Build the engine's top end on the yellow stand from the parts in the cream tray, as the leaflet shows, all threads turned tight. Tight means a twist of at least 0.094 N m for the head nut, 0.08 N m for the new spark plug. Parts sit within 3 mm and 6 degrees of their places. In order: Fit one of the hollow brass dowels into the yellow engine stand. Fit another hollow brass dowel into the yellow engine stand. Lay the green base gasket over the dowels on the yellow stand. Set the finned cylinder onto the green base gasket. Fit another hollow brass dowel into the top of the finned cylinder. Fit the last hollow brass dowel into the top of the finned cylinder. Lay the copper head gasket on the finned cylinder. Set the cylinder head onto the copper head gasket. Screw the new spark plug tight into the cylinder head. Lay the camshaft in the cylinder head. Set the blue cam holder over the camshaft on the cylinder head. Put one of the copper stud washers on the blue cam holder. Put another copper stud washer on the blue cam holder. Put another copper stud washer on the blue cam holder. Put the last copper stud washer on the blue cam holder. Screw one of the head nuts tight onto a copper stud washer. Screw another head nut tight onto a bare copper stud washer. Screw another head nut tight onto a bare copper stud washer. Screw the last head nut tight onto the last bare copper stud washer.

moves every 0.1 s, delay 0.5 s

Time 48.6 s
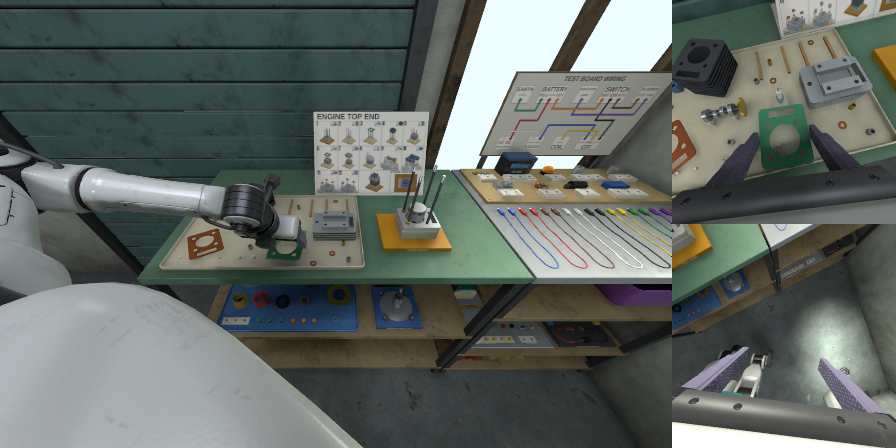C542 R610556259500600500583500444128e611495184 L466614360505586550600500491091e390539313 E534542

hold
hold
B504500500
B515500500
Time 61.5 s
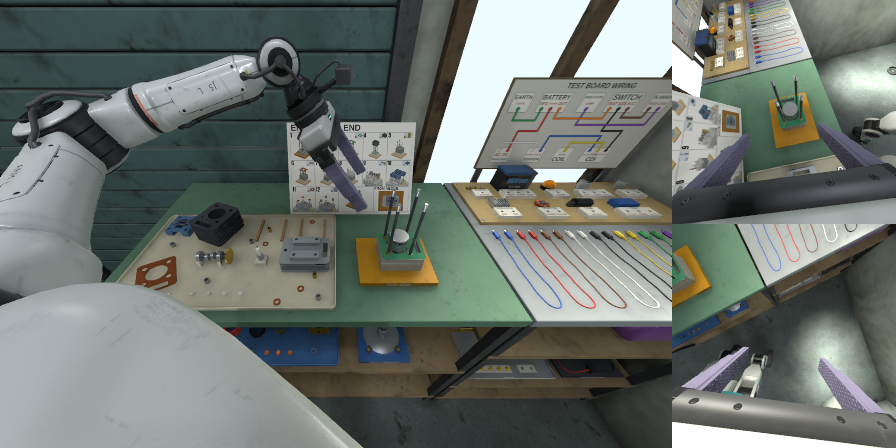C542 R610556259500600500583500444128e611495184 L512571359553585500493505400125e410532328 E534542

L446513512502504509500
L446513512501504509500
L447513511501504509500
L447513511501504509500
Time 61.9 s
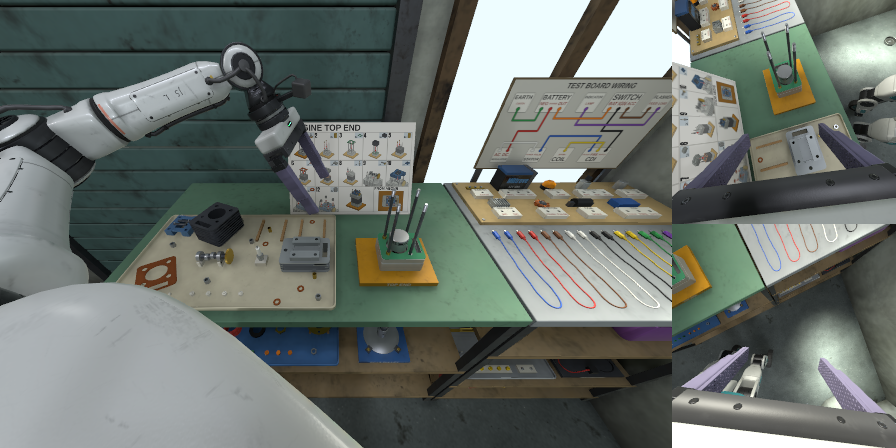C542 R610556259500600500583500444128e611495184 L488576364542591500486507401125e400534322 E534542

L447513511501504509500
L446513511501504509500
L446512512501505509500
L447512512501505509500
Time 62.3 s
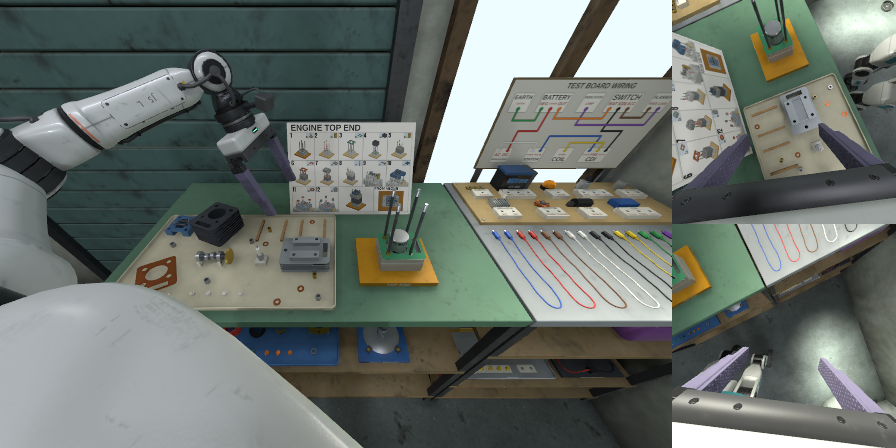C542 R610556259500600500583500444128e611495184 L464582369530595500479507403125e393536316 E534542

L448513511501504509500
L449513510501504509500
L458516509500504508500
L470519507500502506500
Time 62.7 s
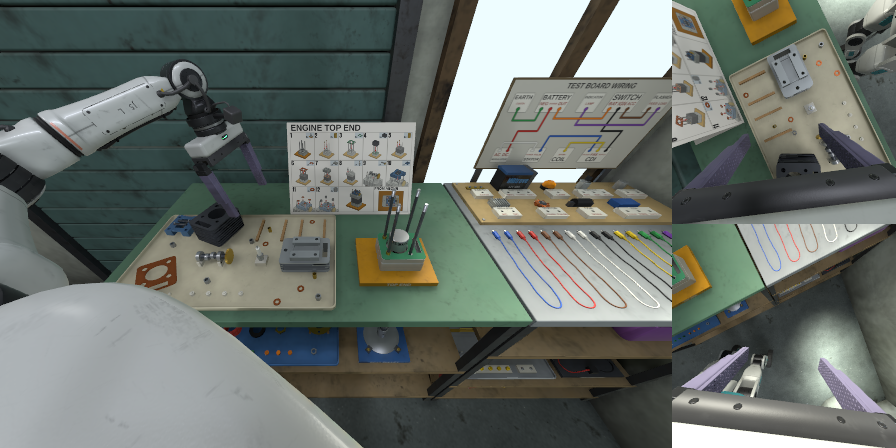C542 R610556259500600500583500444128e611495184 L441588373518598500471505404125e389538312 E534542

L484522504
L494521501
L499513499
hold
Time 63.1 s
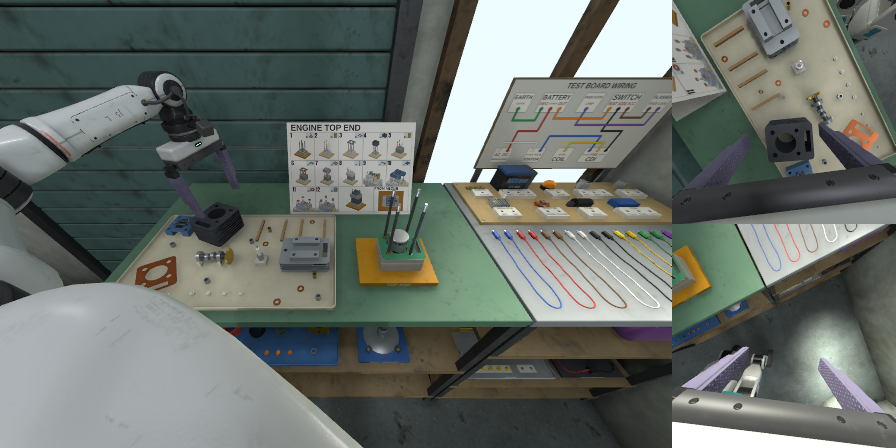C542 R610556259500600500583500444128e611495184 L417594378505600500464502407125e387538309 E534542

L501500500
hold
hold
L503505501500501500500
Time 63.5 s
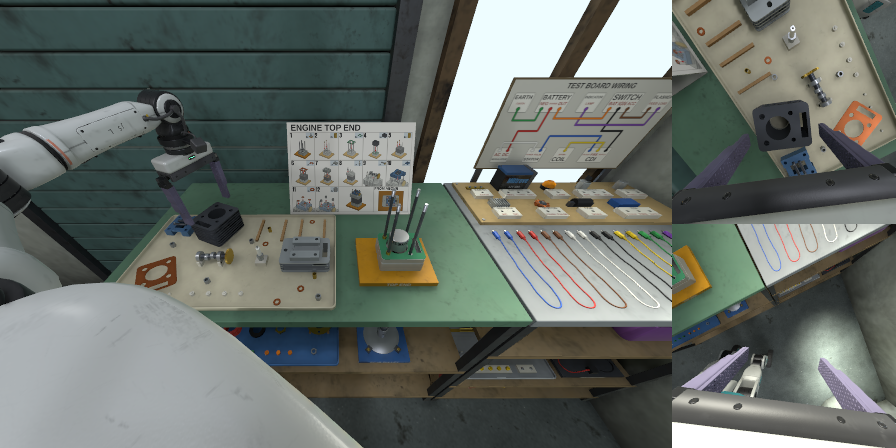C542 R610556259500600500583500444128e611495184 L409603380500600500462500407125e386539308 E534542

L505510501500502500500
L504515500
L502518500
L500517500
L500512500
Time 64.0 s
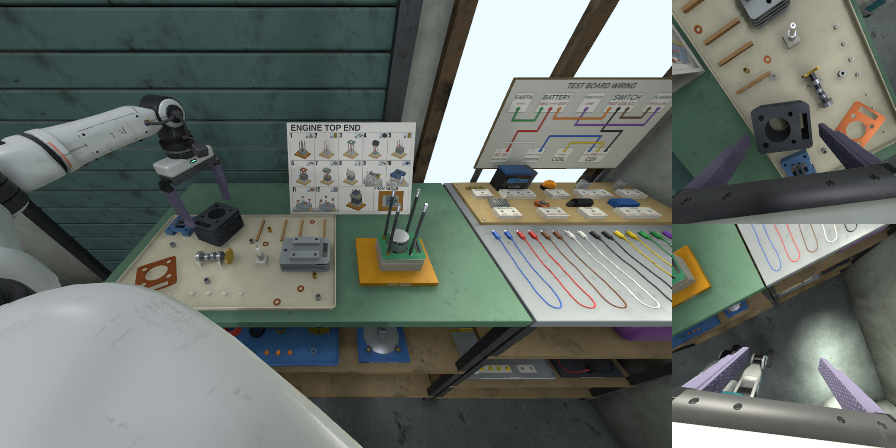C542 R610556259500600500583500444128e611495184 L409604380500600500462500407125e386539308 E534542

L500506500
L500502500
hold
L500500500500500500460
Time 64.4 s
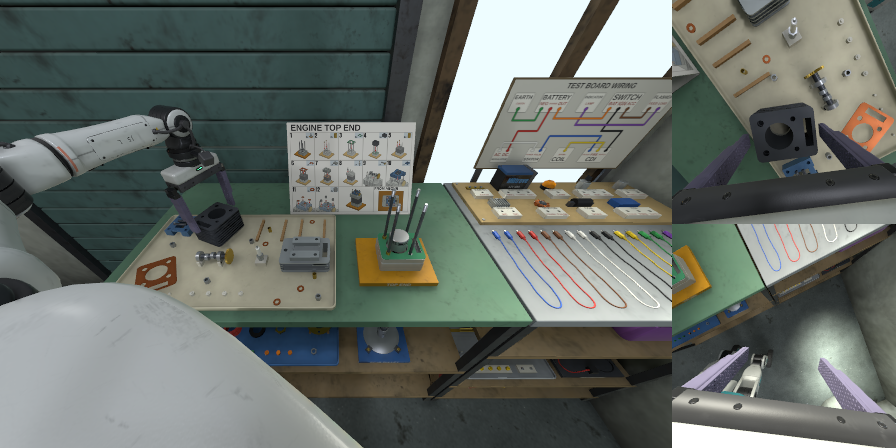C542 R610556259500600500583500444128e611495184 L410610380500600500461500408125e387539309 E534542

L500500500500500500460
L500500500500500500460
hold
hold
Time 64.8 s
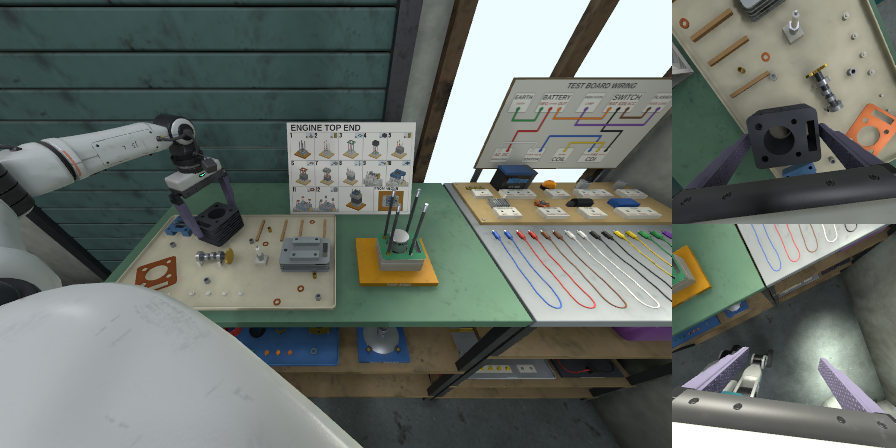C542 R610556259500600500583500444128e611495184 L410613380500600500461500408125e387540309 E534542

L500499501501500500490
L500499501501500500490
L500499501501500500490
hold
hold
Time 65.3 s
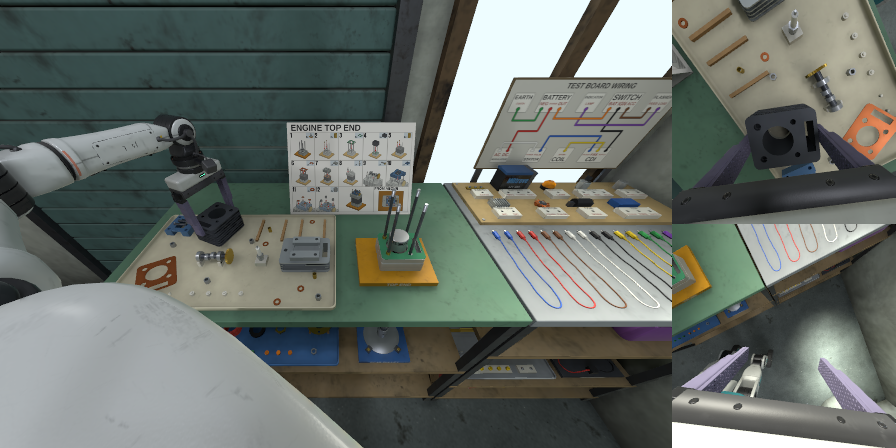C542 R610556259500600500583500444128e611495184 L410613380500600500461499408111e387540309 E534542

L501488501
L504477501500499499500
L518472502501494499500
L535471503501488500500
L548480505501485500500
L553489507501483499500
L553494505500482499500
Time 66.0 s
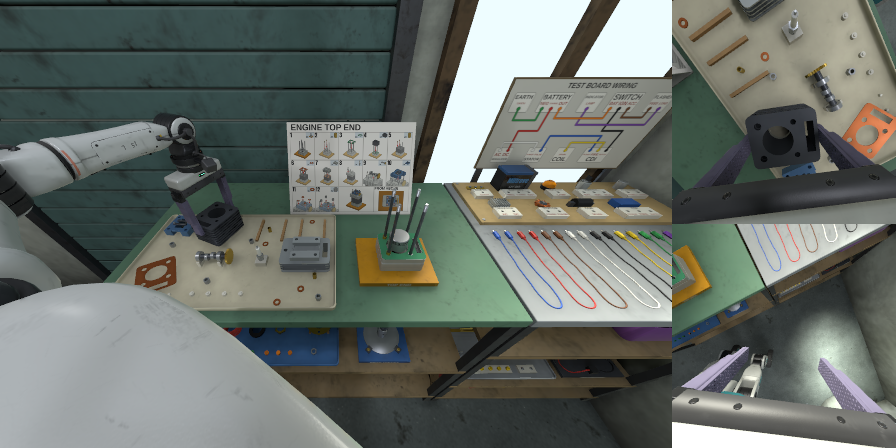C542 R610556259500600500583500444128e611495183 L410612379499600500461499408111e387539308 E534542

L552493505500482499500
L551490504501482500500
L550487502501482500500e526497520
L548483499501482499500e526495518
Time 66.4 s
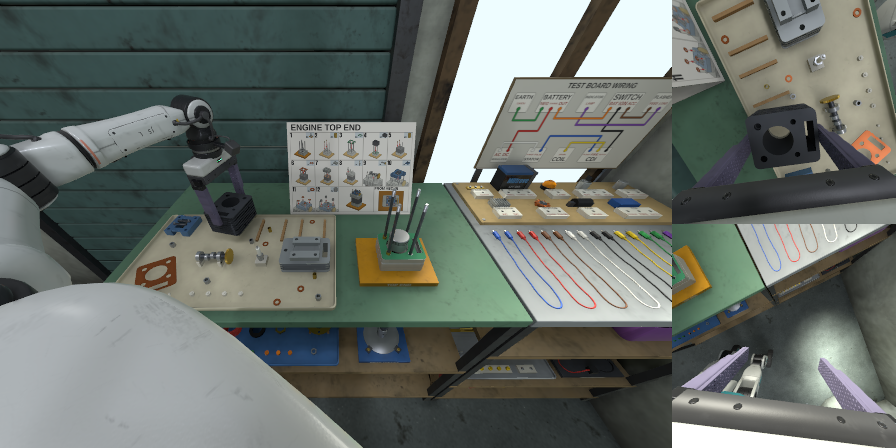C542 R610556259500600500583500444128e611495183 L426604382499600500479500402111e391539313 E534542

L546480497500482499500e526495515
L544475494500482499500e525493513
L542470492501482500500e525490512
L539466490501482500500e524489510
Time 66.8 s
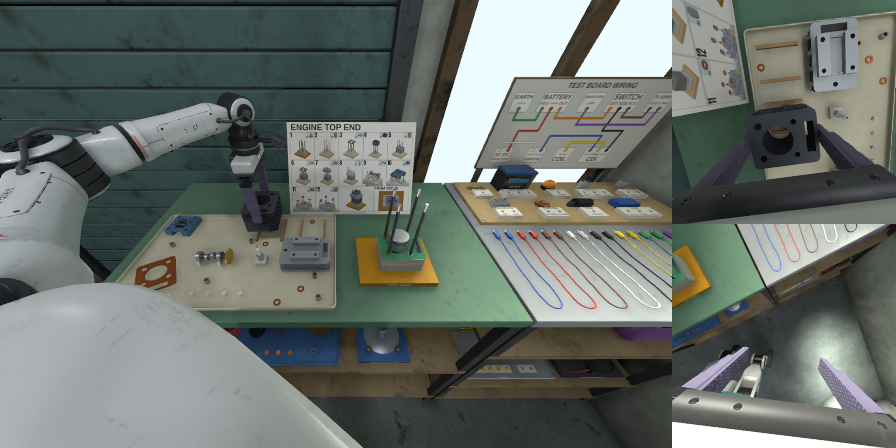C542 R610556259500600500583500444128e611495183 L448604384499600500508500400111e402540323 E534542

L537463488501482499500e522487508
L535460486501481499500e522486507
L535457484500482500500e525483506
L535457483500482500500e527481505
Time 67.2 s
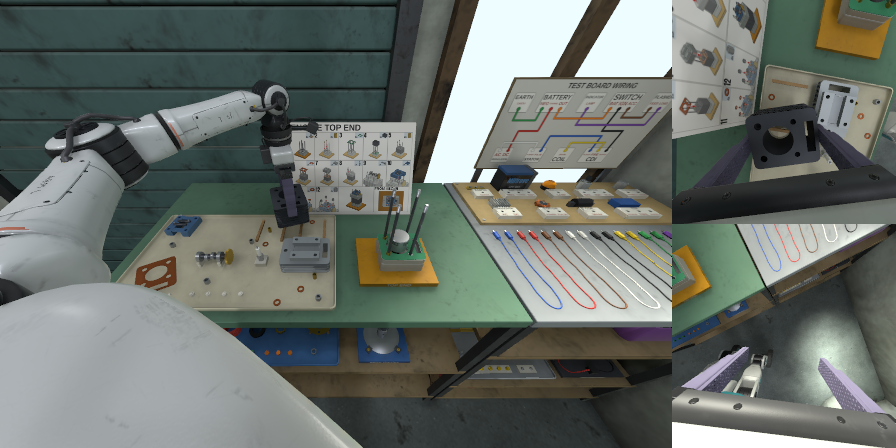C542 R610556259500600500583500444128e611495183 L468597382500600499535499406111e413539330 E534542

L535457484501482500500e526477502
L534459484501482500500e526469499
L534460484501482499500e526467497
L534464484501482499500e526467494
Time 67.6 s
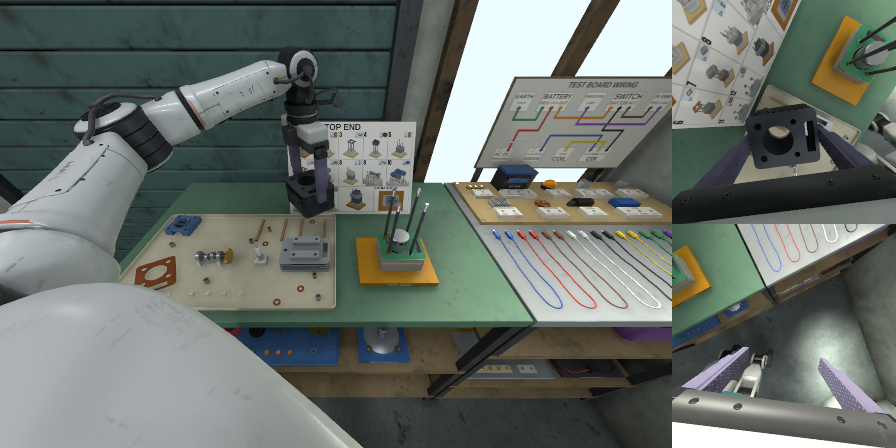C542 R610555259500600500583500444128e611495183 L485582377500600500561500420111e424533334 E534542

L534467484501482500500e529473493
L537471483500482500500e533477492
L541474481500483499500e535476490
L545480480501483499500e536481488
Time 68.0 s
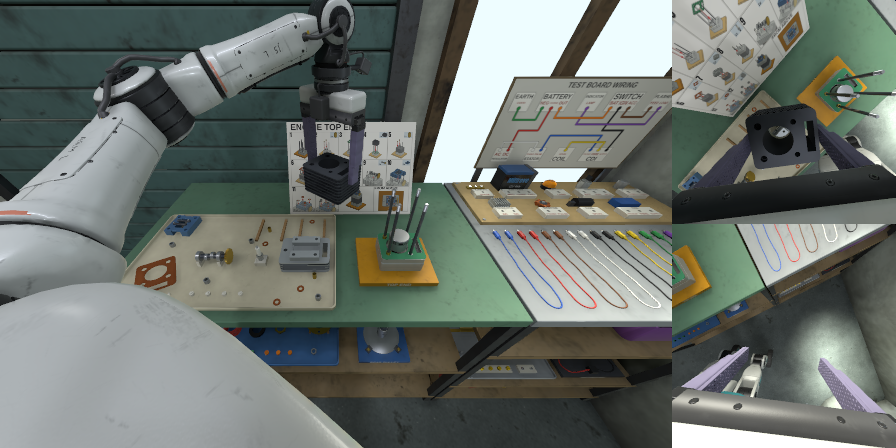C542 R610556259500600500583500444128e611495183 L500567371499600500580500441111e436523335 E534542

L547486478501482500500e540488487
L545492478501482500500e541493488
L541495480501484500500e537496487
L528501486500489500500e524500490
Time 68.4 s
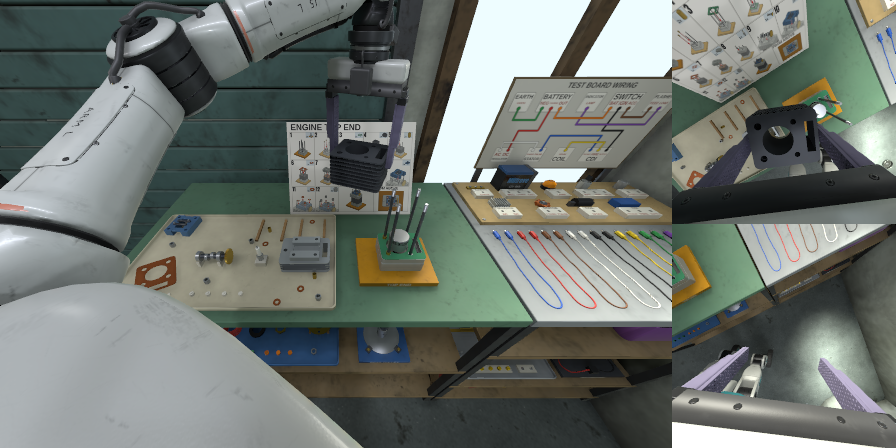C542 R610556259500600500583500444128e611495183 L513557364500600499593500462111e449512333 E534542

L516506492500494500500e512504496
L505503497e503503499
L500497499e500499498
Le500497498
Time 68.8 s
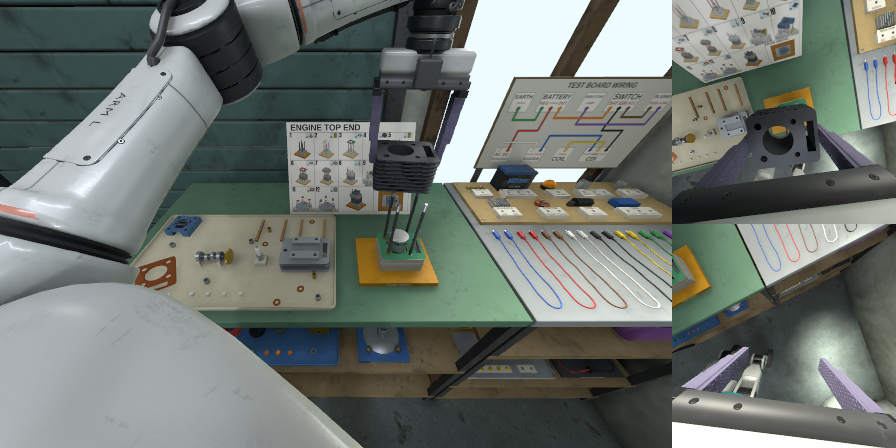C542 R610556259500600500583500444128e610495183 L536553355500600500600500492111e466507328 E534542

hold
hold
hold
hold
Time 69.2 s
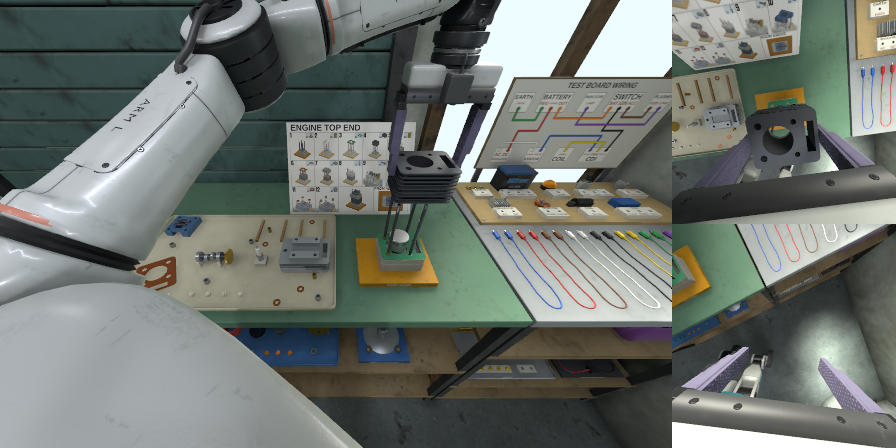C542 R610556259500600500583500444128e611495183 L543557352500600500600500500111e474508326 E534542

hold
hold
L499493498
L499493497
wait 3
L499501500
